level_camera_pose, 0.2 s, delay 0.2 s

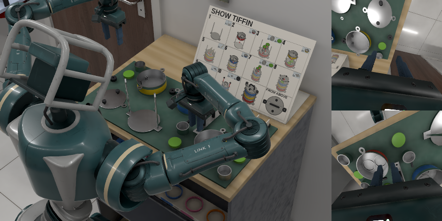R 38 1077 1091, 1 100 -1, -67 1 75, 22. L -248 979 1462, 0 100 0, -78 0 63, 55. Base. Camera 1177, -4 68 73, 100 6 0
R509769523501600499433501575022 L438745615500600500422500563055 B500500500

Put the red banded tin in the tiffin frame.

R510771523501600500433501575022 L438745616500600500422500563055
